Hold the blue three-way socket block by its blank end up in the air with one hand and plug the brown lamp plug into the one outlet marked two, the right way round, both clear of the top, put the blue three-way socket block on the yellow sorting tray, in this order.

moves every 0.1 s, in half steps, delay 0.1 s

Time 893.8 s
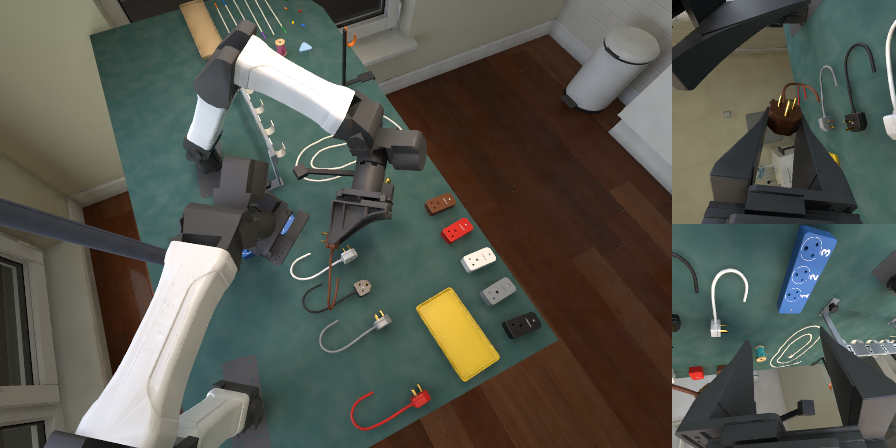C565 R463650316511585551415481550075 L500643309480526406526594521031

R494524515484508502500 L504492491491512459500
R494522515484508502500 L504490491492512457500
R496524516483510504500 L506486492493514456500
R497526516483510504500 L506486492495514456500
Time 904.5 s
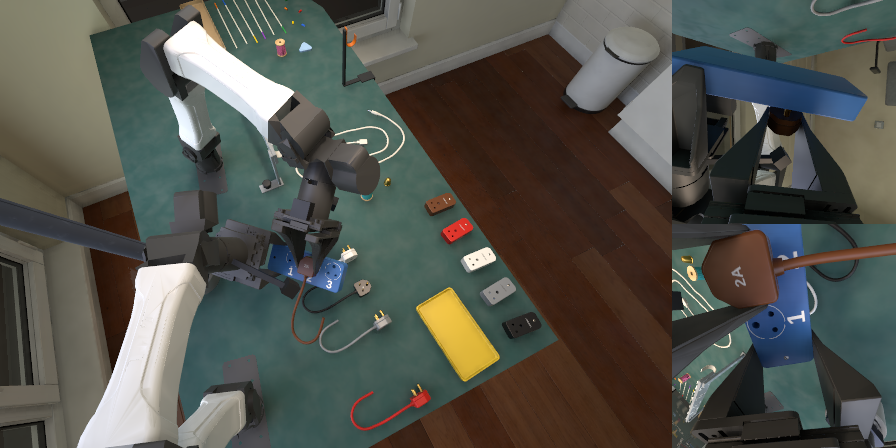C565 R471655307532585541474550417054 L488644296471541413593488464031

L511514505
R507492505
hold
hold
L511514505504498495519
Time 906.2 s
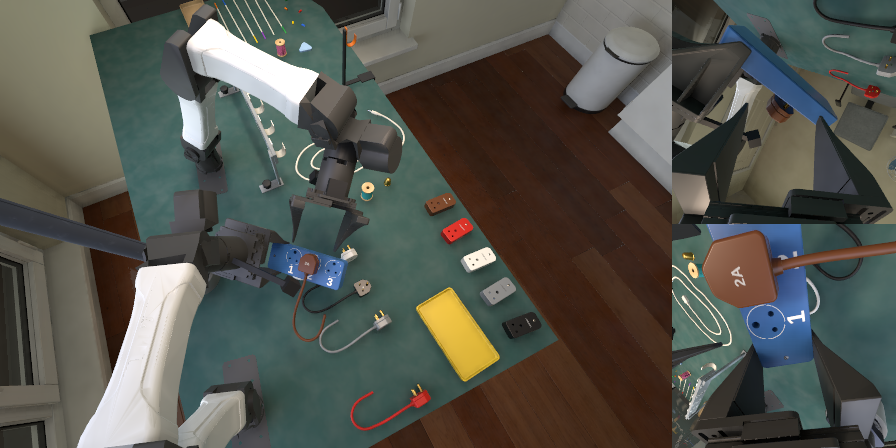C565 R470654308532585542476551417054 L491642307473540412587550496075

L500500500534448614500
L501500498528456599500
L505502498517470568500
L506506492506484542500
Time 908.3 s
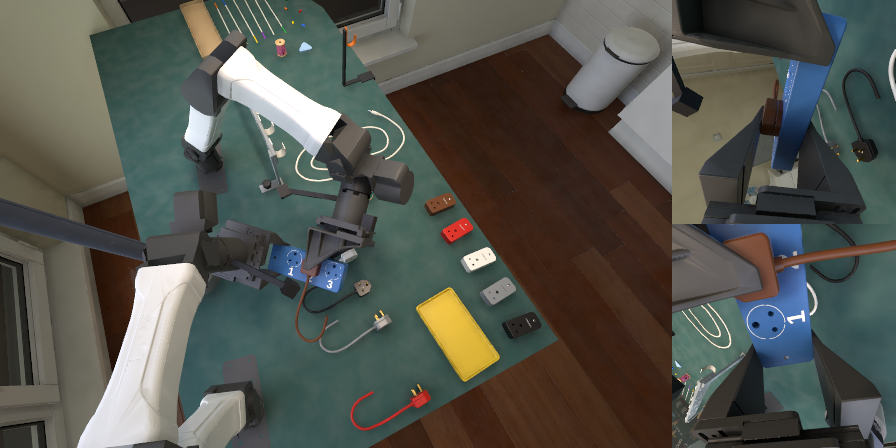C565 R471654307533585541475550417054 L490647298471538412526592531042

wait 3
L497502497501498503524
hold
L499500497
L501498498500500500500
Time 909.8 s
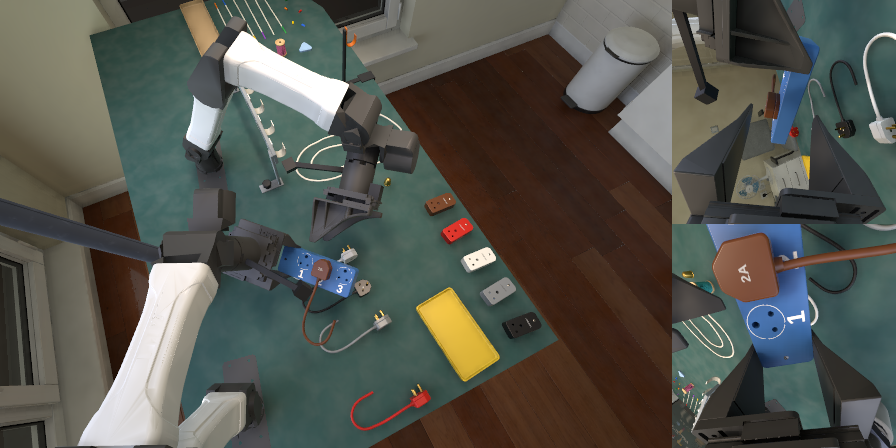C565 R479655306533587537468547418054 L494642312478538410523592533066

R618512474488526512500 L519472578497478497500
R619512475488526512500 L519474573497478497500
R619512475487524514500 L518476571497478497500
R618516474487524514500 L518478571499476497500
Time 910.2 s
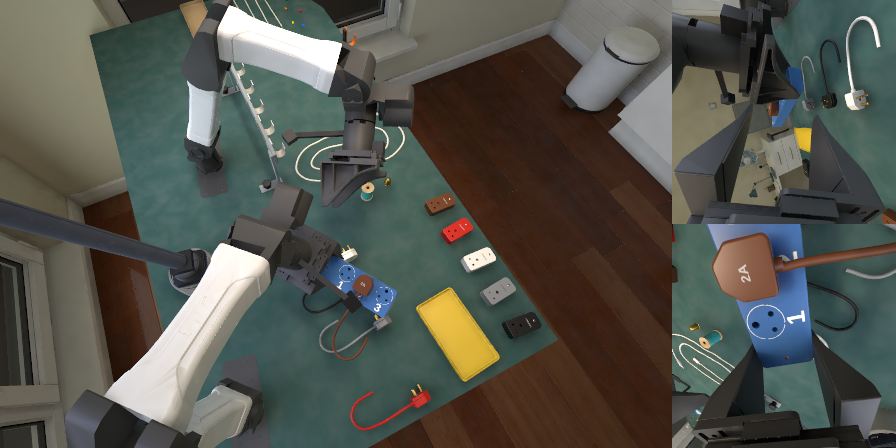C565 R500658301530592526451538422054 L499638327492538408521591536066

R618522472487526516500 L518478571500476496500
R617528469487526516500 L518478566500478496500
R618532467488526519500 L518478566500478496500
R614534466490526519500 L518480566500478496500
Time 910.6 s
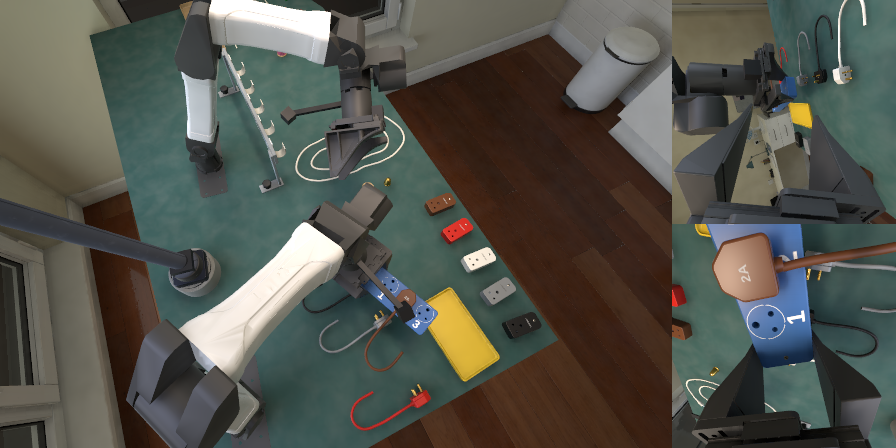C565 R521662297523596515435526429054 L503634340507538408517591539066

R611536462490526519500 L516478565498478495500
R608540461490526518500 L513480562498478495500
R601542462493524517500 L511482557498480495500
R587542469495522513500 L511484550500482496500
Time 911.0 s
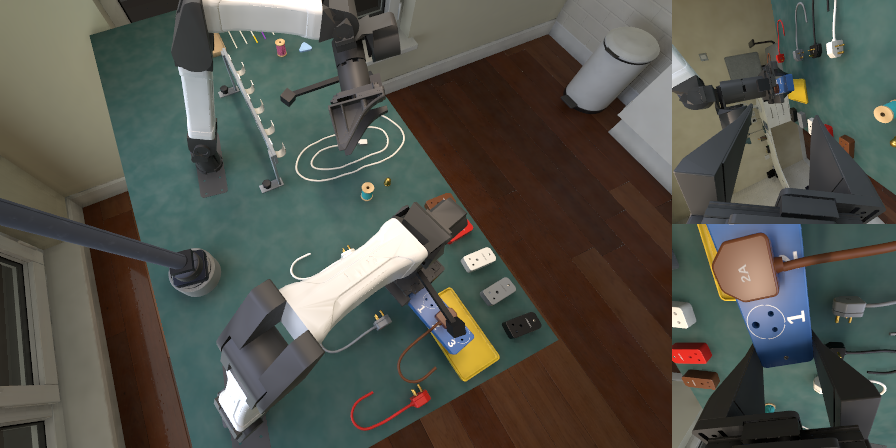C565 R542669291512599507421514440054 L506631352522538410514590541066

R567536476495518511500 L509486541499486497500
R546526483497512507500 L505488528499490497500
R527516488498508506500 L504490517498494499500
L501492507498496499500
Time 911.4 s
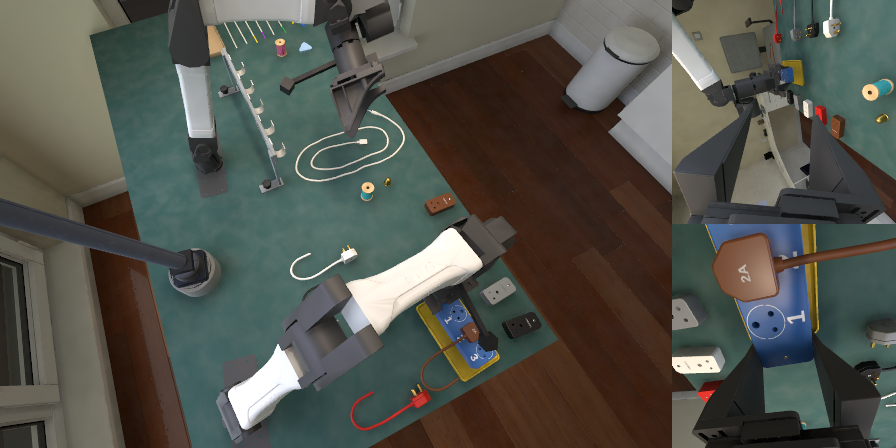C565 R556676287506600505414508449054 L508629360531537413512590543066

hold
hold
hold
R497510497496502500500
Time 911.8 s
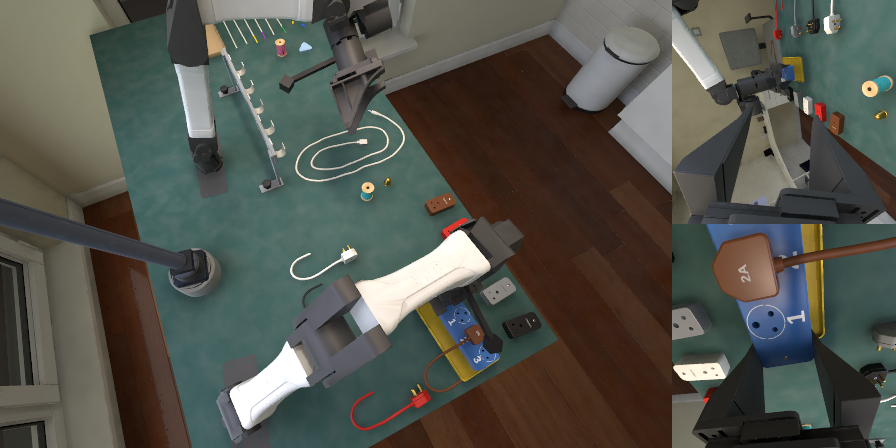C565 R558677286505600504413507450054 L508629361532537413512590543066

R495518496494502500500
R497526492
R499530493494500498500
R500528496494500498500
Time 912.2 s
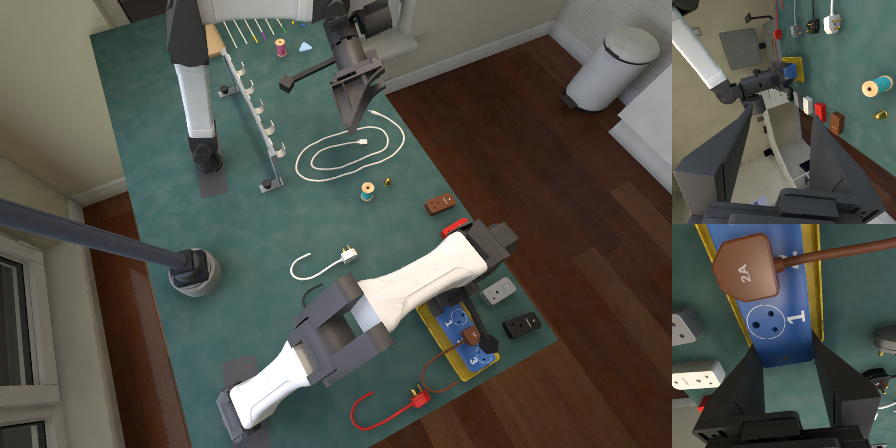C565 R557681286504600503413505451054 L508629361532537413512590543066

R502520496
R503514497
R504510495
hold
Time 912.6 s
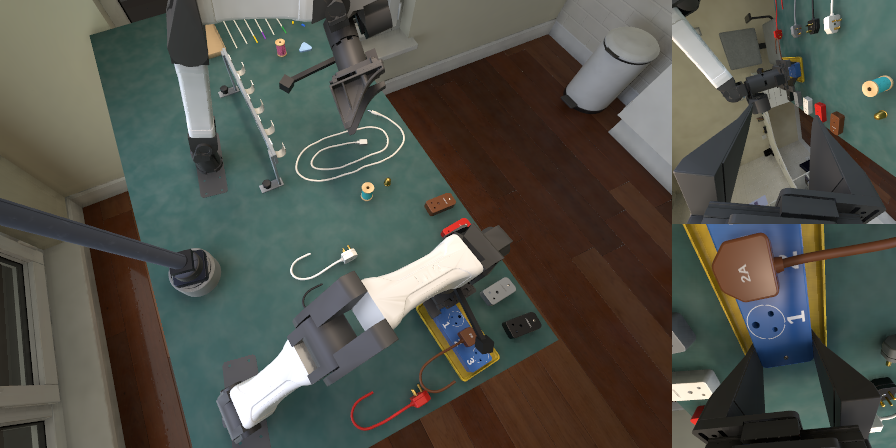C565 R557684285505600502413505450054 L508629361532537413512590543066

hold
hold
R501502498498500499512
hold
hold
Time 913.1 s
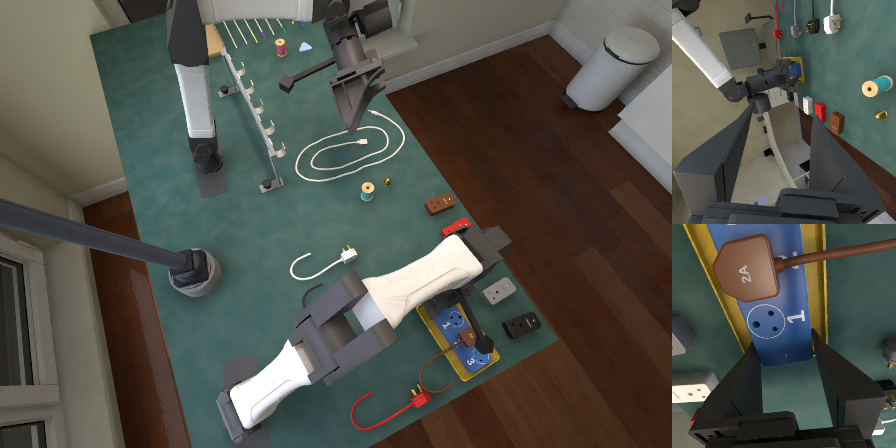C565 R557685285505600501413505450065 L508629361532537413512590543066

hold
R501490498
R498470499
R491446496
R480424491
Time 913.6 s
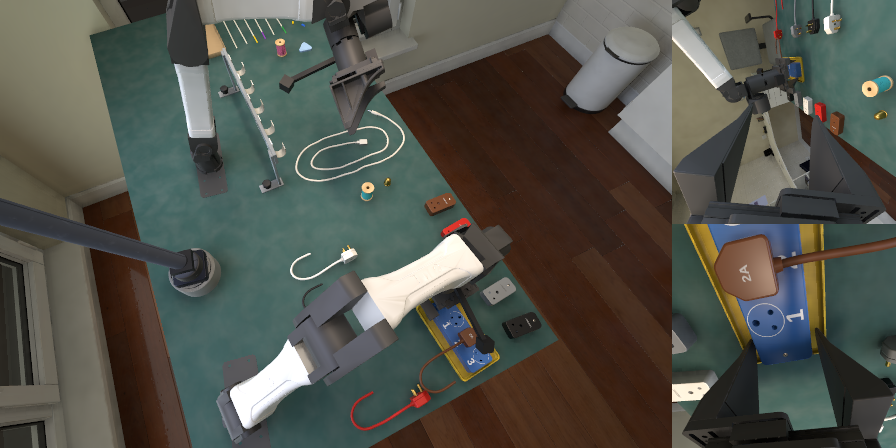C565 R556683285505600501413505450066 L508629361532537413512590543066

R469414485
R462414482
R465426481
R472444484
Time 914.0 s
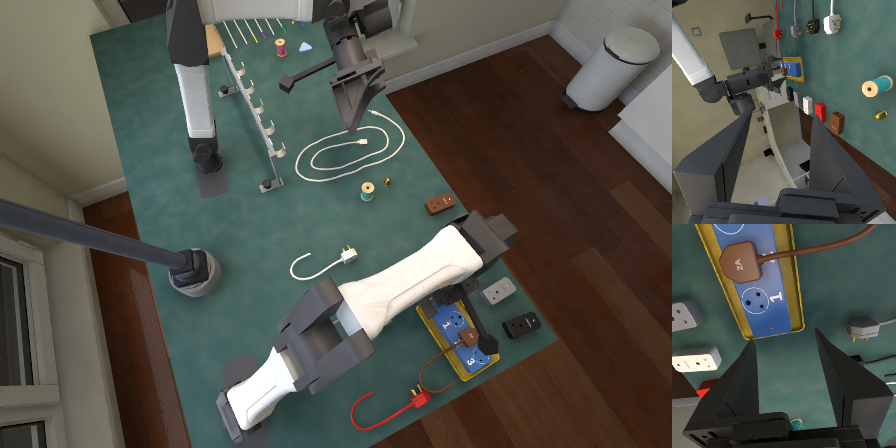C565 R551669283505600501414505450066 L508629361532537413512590543066

R481464488
R490480493
hold
hold
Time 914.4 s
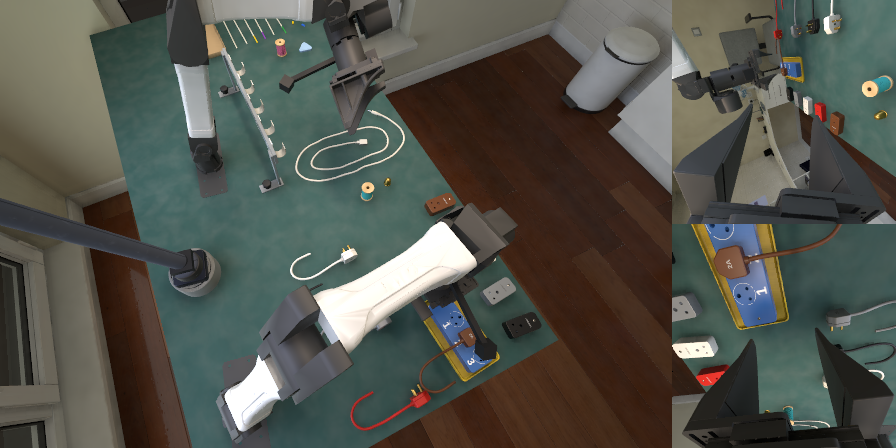C565 R547661282505600501414505450066 L508629361532537413512590543066

hold
hold
hold
hold
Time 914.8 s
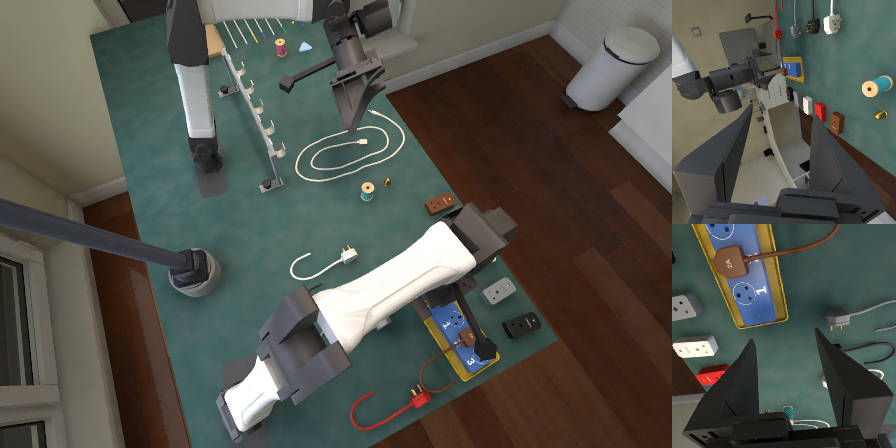C565 R547661282505600501414505450066 L508629361532537413512590543066

hold
hold
hold
hold
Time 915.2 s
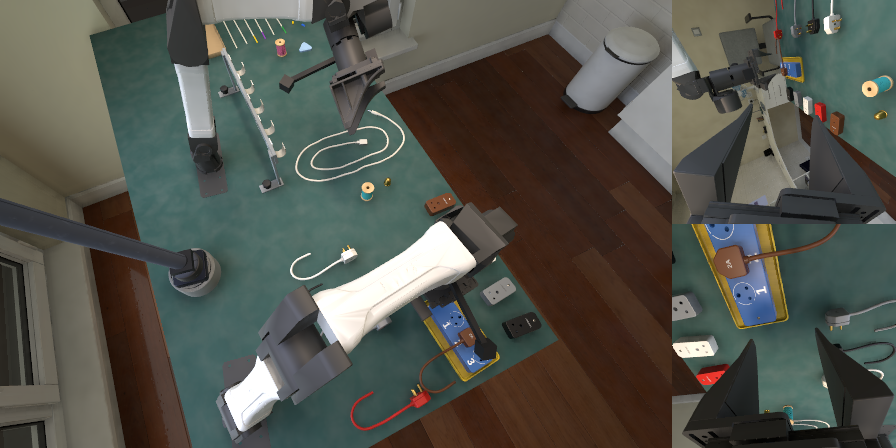C565 R547661282505600501414505450066 L508629361532537413512590543066

done
